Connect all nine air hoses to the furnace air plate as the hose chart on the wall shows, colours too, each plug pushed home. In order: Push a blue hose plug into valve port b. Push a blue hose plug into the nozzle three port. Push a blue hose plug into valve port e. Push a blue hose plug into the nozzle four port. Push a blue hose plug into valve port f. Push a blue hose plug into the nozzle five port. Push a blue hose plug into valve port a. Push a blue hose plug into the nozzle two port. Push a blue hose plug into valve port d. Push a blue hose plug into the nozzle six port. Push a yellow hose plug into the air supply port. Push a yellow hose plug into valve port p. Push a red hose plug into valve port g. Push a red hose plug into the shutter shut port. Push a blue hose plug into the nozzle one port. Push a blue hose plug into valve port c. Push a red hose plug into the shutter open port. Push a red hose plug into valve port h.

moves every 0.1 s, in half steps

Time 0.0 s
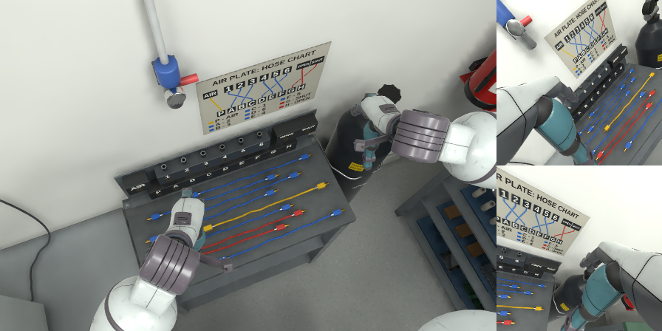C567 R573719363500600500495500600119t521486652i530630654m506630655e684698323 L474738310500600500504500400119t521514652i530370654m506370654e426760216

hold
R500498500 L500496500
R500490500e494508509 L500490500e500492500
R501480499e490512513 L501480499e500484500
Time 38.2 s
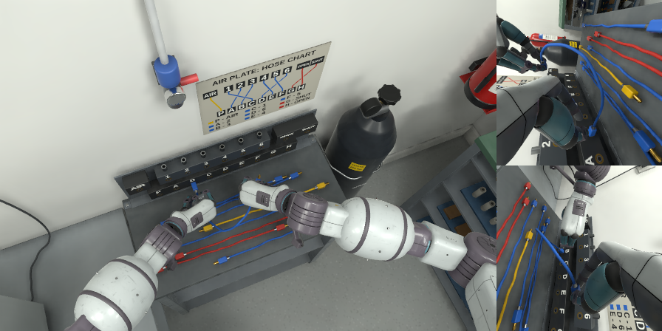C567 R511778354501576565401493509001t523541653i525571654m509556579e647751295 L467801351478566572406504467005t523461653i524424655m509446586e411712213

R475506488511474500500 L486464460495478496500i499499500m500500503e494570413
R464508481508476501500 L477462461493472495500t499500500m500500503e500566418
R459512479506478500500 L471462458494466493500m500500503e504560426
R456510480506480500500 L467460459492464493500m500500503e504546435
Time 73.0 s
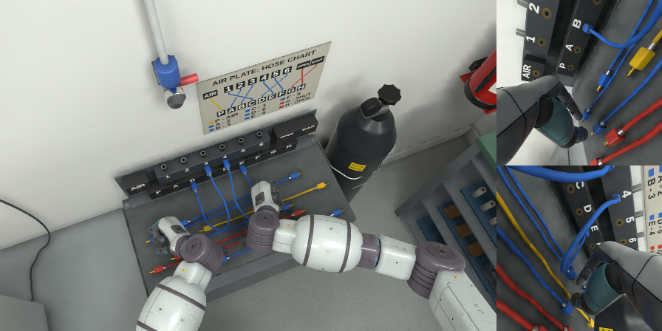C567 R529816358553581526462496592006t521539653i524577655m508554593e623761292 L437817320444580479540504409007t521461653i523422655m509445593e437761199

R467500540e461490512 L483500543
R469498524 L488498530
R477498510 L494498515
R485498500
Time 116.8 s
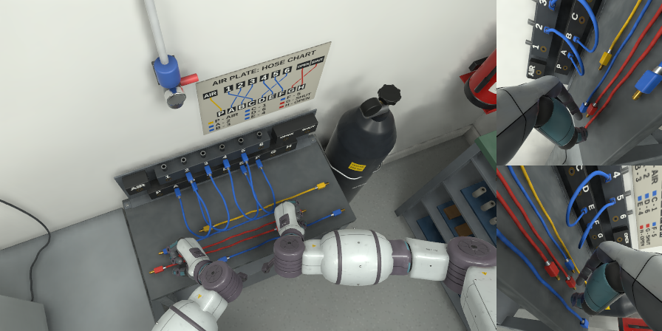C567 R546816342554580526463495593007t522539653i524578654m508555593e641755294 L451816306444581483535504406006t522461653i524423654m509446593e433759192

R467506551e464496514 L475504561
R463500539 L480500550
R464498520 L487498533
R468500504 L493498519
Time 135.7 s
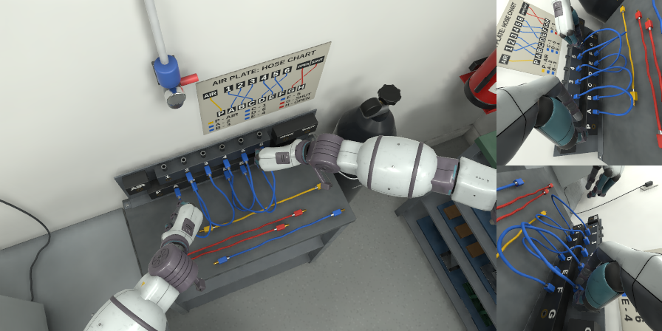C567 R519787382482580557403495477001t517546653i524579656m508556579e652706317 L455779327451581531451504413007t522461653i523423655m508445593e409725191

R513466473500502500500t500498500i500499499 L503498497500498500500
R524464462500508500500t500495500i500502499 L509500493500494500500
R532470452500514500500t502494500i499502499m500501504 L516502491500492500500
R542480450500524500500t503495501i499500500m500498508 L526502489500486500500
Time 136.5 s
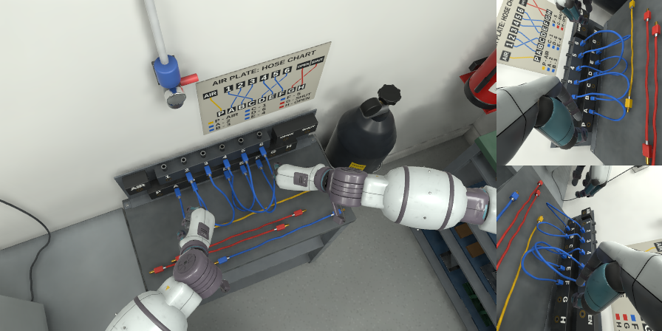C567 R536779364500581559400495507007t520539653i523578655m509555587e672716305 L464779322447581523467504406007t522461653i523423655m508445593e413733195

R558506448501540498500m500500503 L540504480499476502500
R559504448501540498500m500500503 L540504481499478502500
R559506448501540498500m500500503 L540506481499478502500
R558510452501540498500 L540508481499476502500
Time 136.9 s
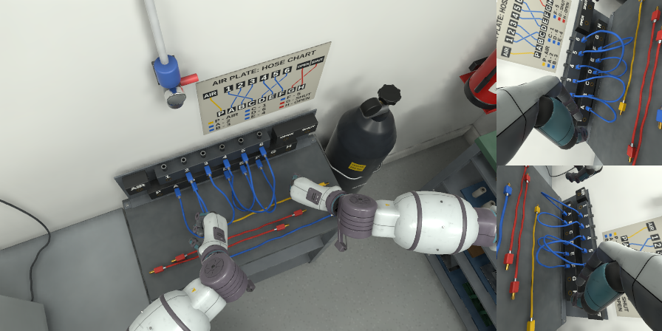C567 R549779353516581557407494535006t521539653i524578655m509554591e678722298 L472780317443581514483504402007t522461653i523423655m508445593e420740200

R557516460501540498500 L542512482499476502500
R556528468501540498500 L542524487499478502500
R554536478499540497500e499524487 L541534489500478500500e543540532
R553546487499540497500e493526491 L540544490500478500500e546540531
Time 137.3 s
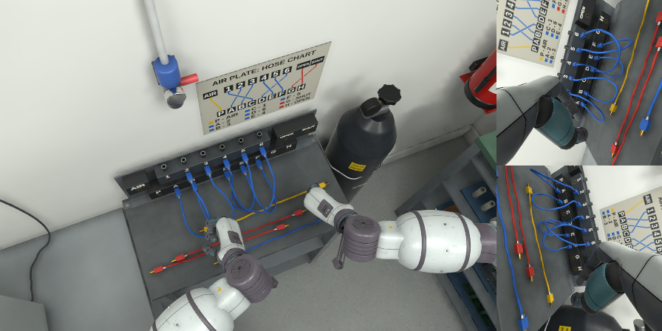C567 R562784346531581549420494560006t521539653i524578655m509554593e680727294 L480785314442581504499504400007t522461653i523423655m508445593e428748206

R552550495499538497500 L540548492499478502500e551542529
R551554497499538497500 L542552493499478502500e554546526
R552554499501540498500 L542550493501478503500e555544524
R550556499499538497500 L540554492501478503500e555542520
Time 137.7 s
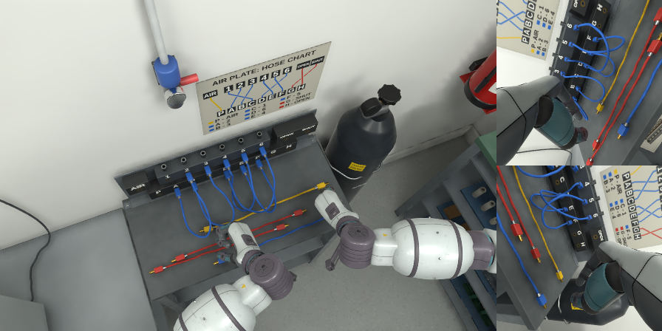C567 R574794345544581538440494580006t521539653i523578655m509554593e680733291 L488795312442581495515505401007t522461653i523423655m508445593e439757211

R545558501499536497500 L535556494500480500500e553538517
R535564505499530497500 L528560500500482500500e547532512
R524572510499522497500 L519568507500486500500
R507566525501514498500 L504564521
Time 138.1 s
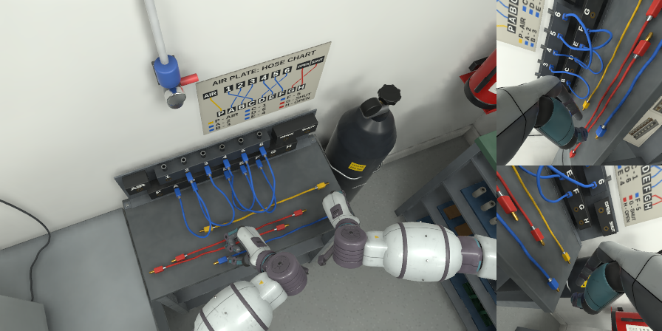C567 R582807346552581527459495591006t521539653i523578655m509554593e677739289 L494808311443581487528505404007t522461653i523423655m508445593e449765214

R493558538501508498500 L491556538500498500500
R480540555 L480538555
R474526565e460508520 L474524565e511490530
R468510574e457500526 L469508572e507482537
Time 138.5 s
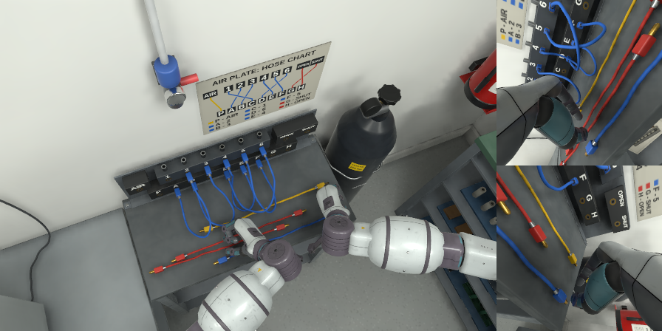C567 R579816356554580525463496593006t521539653i524578655m509554593e669744291 L491817321443581486530504405007t522461653i523423655m508445593e453765218

R468502574e457500526 L469502572e505482536
R465500561e457504522 L465500559e500484528
R461500543e458506518 L461498545
R461498523 L462496524
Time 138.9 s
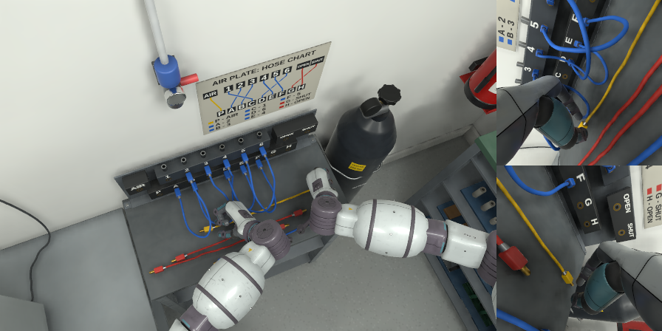C567 R572817369554580525463496593006t521539653i523578655m509554593e659744296 L484817334443581486529504404007t522461653i523423655m508445593e454762225

R465500507 L465498507
R475500498 L473500498
R484498496 L483498495502500501500
R493498497 L493498497
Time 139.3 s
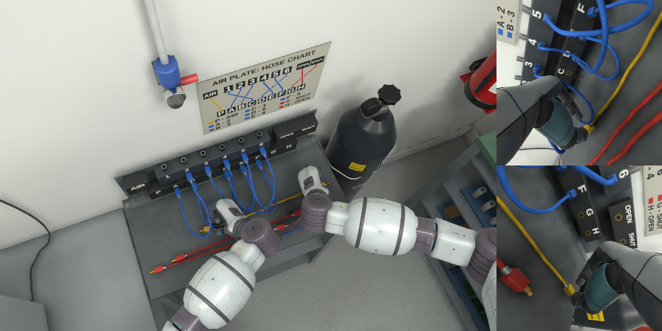C567 R566816370554580526463495593006t521539653i523578655m509554593e654746297 L478817334443581487529505404007t522461653i523423655m508445593e451761223

hold
hold
L500488500
L499478497
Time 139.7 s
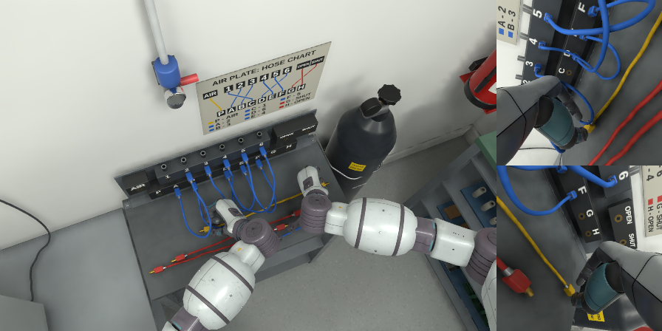C567 R566817370553581526463495593006t521539653i523578655m509554593e654746297 L478816334443581487529505404007t522461653i523423655m508445593e450761223

L491476496
L481486493
L475492492
L475498492
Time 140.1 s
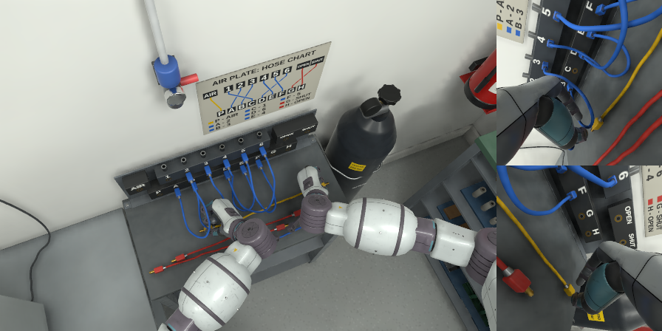C567 R566816369553581526463495593006t521539653i523578655m509554593e654746297 L475812333443581487529505404007t522461653i523422655m508445593e447759221

L484500496
hold
L498500499
hold
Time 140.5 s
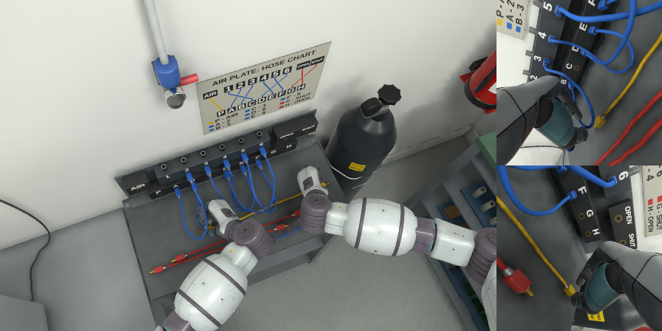C567 R566816370553581526463495593006t521539653i523578655m509554593e654746297 L473812333443581487529505404008t522461653i523422655m508445593e446759220

hold
hold
Li500502499
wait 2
L499500497
Lt500495499i501504499m500500498
Lt500491498i501509498m500501496
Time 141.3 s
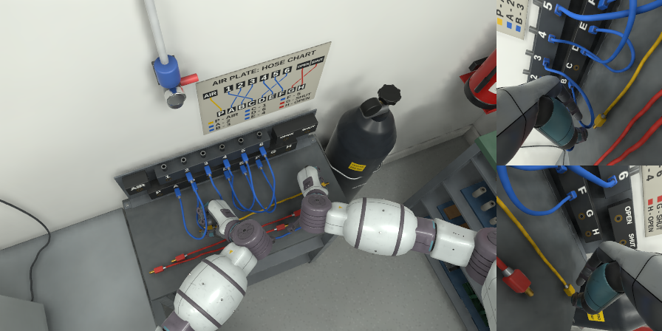C567 R566816370553581526463495593006t521539653i524578655m509554593e654746297 L473813332443581487529505404006t522461653i524423654m508445593e446759220

Lt501488497i502511497
Lt499504501i499496501m500500502
Li498491503m500500503
Lt499509502i498491503
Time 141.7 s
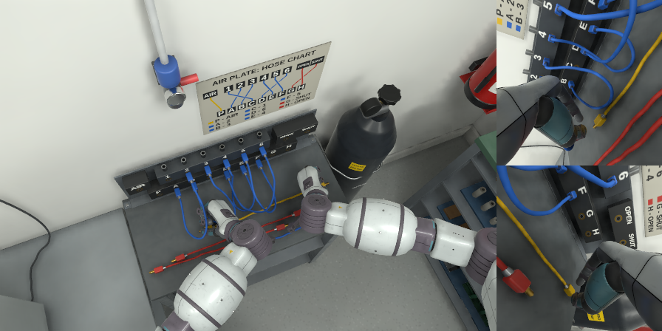C567 R566816369553581526463495593006t521539653i523578655m509554593e654746297 L473813332443581487529505404002t521458653i524425654m508446592e446759220

hold
hold
hold
R498504499 L502510501e499498504
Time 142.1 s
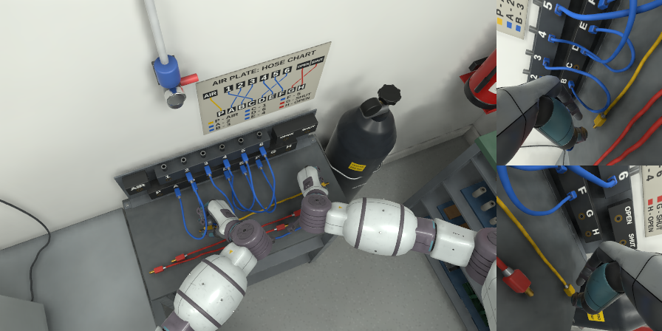C567 R566816369553581526463495593006t521539653i524578655m509554593e654746297 L473812332443581487529505404007t521461653i523422655m508446593e446759220

R497506501 L501522503
R496508500 L499530502
R496506500 L502532501
R498508499499500502500 L506528502500502500500
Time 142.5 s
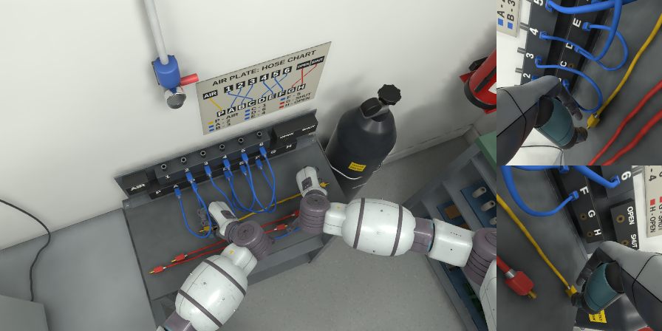C567 R565818370553581526463495593006t521539653i523578655m509554593e653747297 L473818333443581486529505405007t521461653i523422655m508446593e447760220

R500512500 L509522504
R500510500 L513512505
R500510500 L517510505500500500500
R500508500 L517506505
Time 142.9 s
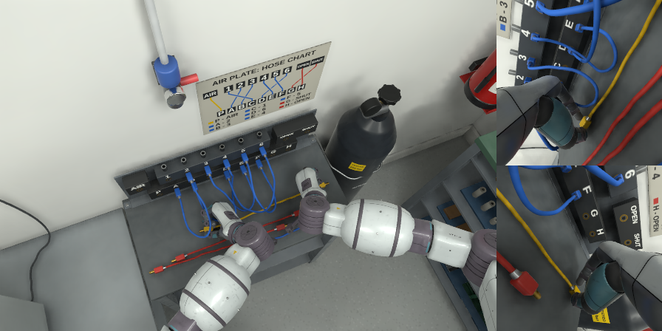C567 R565820370553581525463495593006t521539653i524578655m509554593e653748296 L475821333442581487529505404007t521461653i523422655m508446593e450762221

R500508500 L516504504
R500506500 L512502503
R500506500 L510504502
R500504500
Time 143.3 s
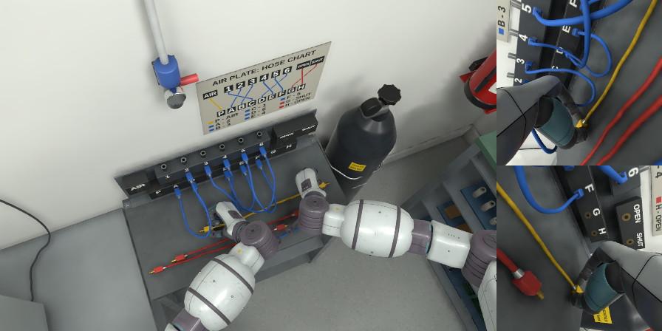C567 R565821370553581525463495593006t521539653i523578655m509554593e652748296 L478822334442581487529505404007t521461653i523422655m508446593e452762222

Li500501499
L500500500
Rt500499500
Li500499500
hold
L502500501
hold
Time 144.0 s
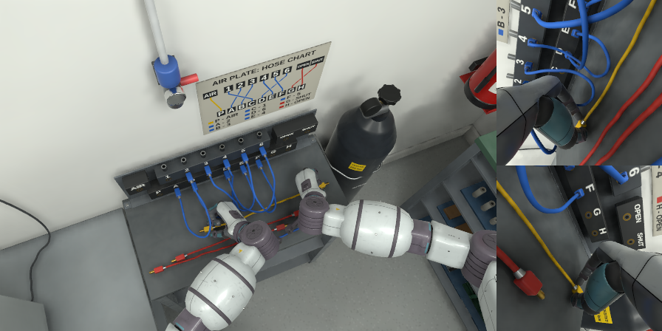C567 R565821370553581525463495593007t521539653i523578655m509554593e652748296 L478822334442581487529505404007t521461653i524423655m508446593e452763222

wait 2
Rt500503500i500497500 Lt500497500i500502500
Rt500504500i500496500 Lt500496500i500504500
Rt500504500i500496500 Lt500496500
Rt500504500i500495500 Lt500496500i500504500
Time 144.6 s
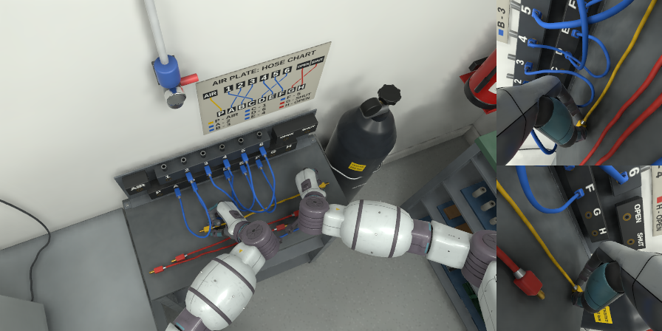C567 R565821370553581525463495593003t521541653i524575655m509554593e652748296 L478822334442581487529505404003t521459653i524425655m508446593e452763222

Rt501512496i502488496m500500499 Lt501487496i502513496m500500498
Rt503525490i505475489m500500496 Lt503473490i505526489m500500496
Rt505536483i507465482 Lt505462483i507537482
Rt505535484i506466483m500500496 Lm500500496
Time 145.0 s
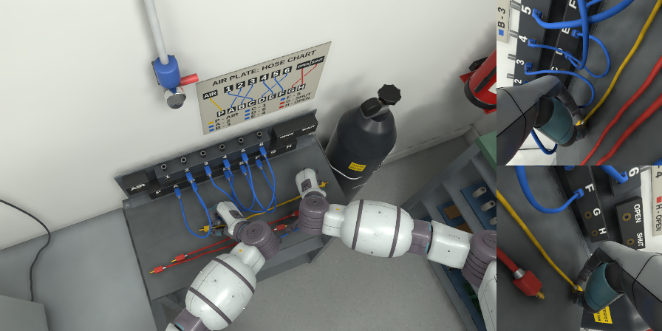C567 R565821370553581525463495593000t520544652i525573654m509554589e652748296 L478822334442581487529505404000t519456653i525427655m508446589e452763222

Rt506534485m500500496 Lm500500496
Rm500500496 Lm500500496
R500494500m500500496 L500494500m500500496
R501484498 L501484498
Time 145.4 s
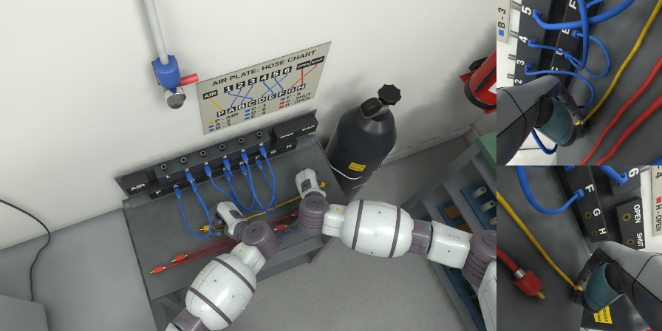C567 R565821369553581525463495593000t520544652i525573654m509554584e653748296 L479821334442581487529505404000t518456652i525427655m508446584e452763222

R503476497t507534485m500500496 L501476496m500500496e490490503
R504474495 L502474494
R502480494m500500496 L501480496m500500496
R501490498 L501490498
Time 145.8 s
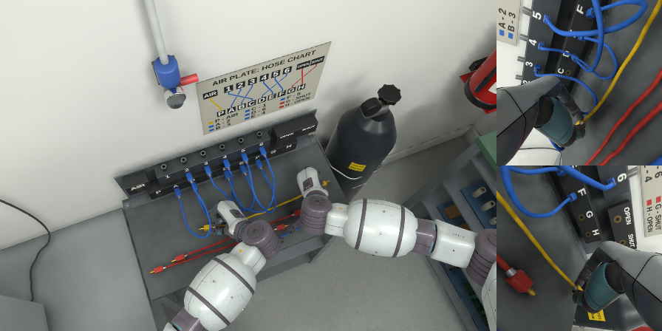C567 R565816368553581525463495593000t520544652i525573654m509555580e654747296 L479817333442581487529505404000t518456652i525427655m508446580e450761222

Rt508534485m500501498 Lm500499498
hold
hold
hold
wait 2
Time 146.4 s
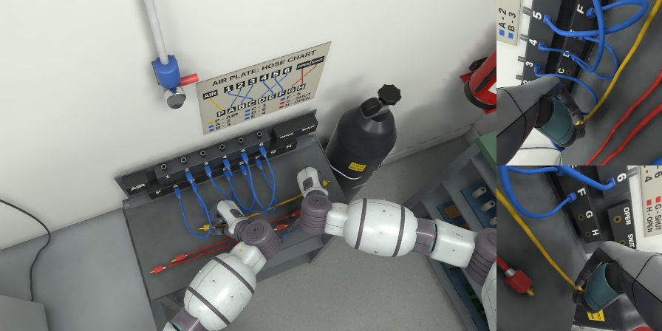C567 R565816369553581525463495593000t520544652i525573654m509555579e654747296 L479817333442581487529505404000t518456652i525427655m508445579e450761222

hold
hold
R504498489e508494501 L504498491
R510494476e516492498 L509494478
R517490457e528494490 L517490457
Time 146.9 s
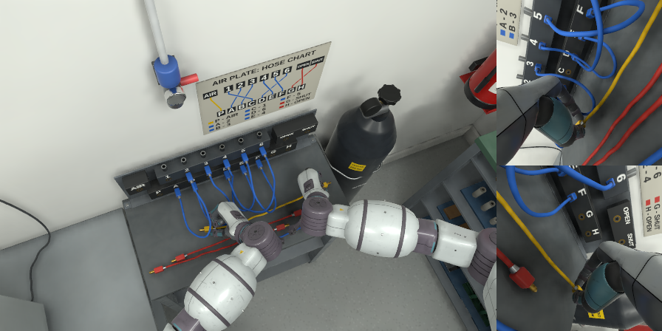C567 R566816366553581525462495593000t520544652i525573654m509555579e656746296 L480816331442581487529505404000t518456652i525427655m508445579e450761221

R524484441500498500500e539496483 L523484442
R526474429500494500500t509534485e550490483 L528474431500502500500
R525458428501490498500e553482485 L528458431499506502500
R511444435501484498500e547474491 L519442443497510501500
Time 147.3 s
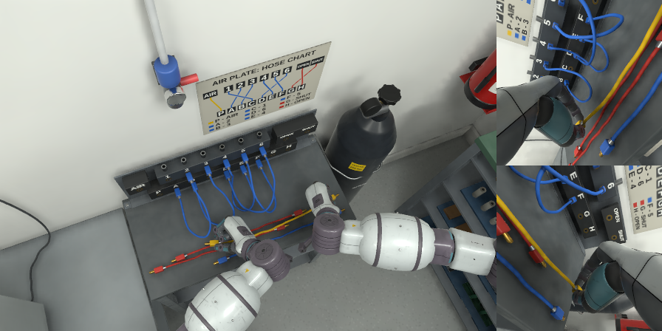C567 R571810353551581528458494591000t521544652i525573654m509555579e666743293 L485811318442581489526506404000t518455652i525427655m508445579e446762214

R494438446498478499500e538470498 L506436453498512499500
R468438457498472499500e519474507 L484438465498514499500
R443442464499470497500e498482516 L461442474497518501500
R417450471499466497500e473492524 L438450482497520501500
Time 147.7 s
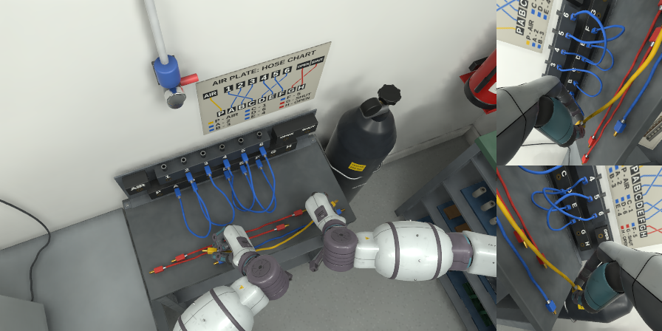C567 R565797343545581538442495581000t521544652i525573654m509555579e670738293 L483798311441581495515505401000t517455652i525427655m508445579e436756207

R402456476500464500500e461496527 L424456487500520500500
R398462476500464500500e454500529 L417460486500520500500
R396460475500464500500e450498527 L417460486500520500500
R396460475500462500500e448494529 L417460486501520498500
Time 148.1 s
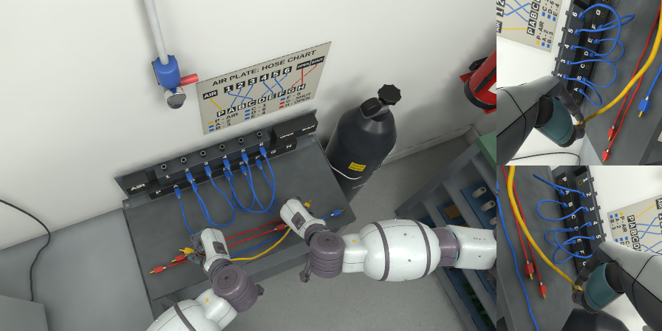C567 R544789339535580549423495563000t521544652i525573654m509555579e661738299 L467789308440580503501505400000t517455652i525427655m508445579e421744195

R398462476499462502500e448492529 L417460486501520498500
R397472478497464501500e446494528 L423468482498520499500
R395474482499466502500e439494527 L429470482500520500500
R392482485499466502500t510535485i506467484e436494526 L440476478501520498500
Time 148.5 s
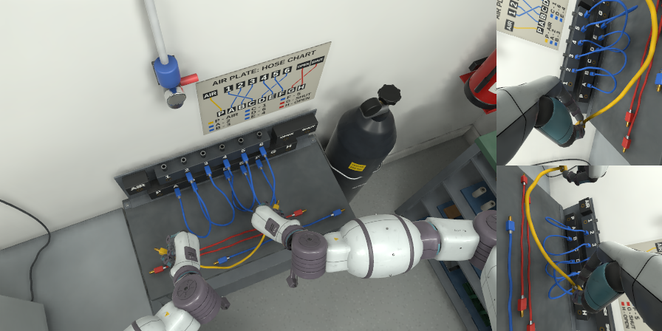C567 R521781334521580556409495541000t521544652i525573654m509555579e648737305 L451782305441580512486505401000t517455652i525427655m508445579e410730181

R392496485500468500500e433498523 L449486471499518497500
R391500487500468500500e430498519 L459490468501518498500
R390504488499470502500e427496516 L466492467501518498500
R390510490499470502500e428496514 L469498464501516498500
